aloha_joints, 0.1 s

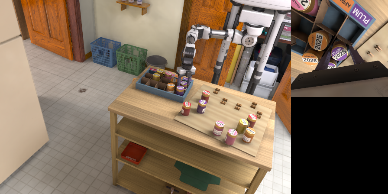R joints 82 89 -89 95 89 -91 -32, 686 -302 923, 0 0 -100, -71 71 0, 60. Torso joints 662. Base. Camera 1989 -33 1783, -74 -30 -60, -42 91 6
[1.423, 1.559, -1.551, 1.658, 1.560, -1.595, -0.552, 0.55, 0.662, 0.000, 0.000, 0.000]

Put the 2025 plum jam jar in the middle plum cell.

[1.424, 1.559, -1.551, 1.658, 1.560, -1.594, -0.552, 0.60, 0.662, 0.000, 0.000, 0.000]
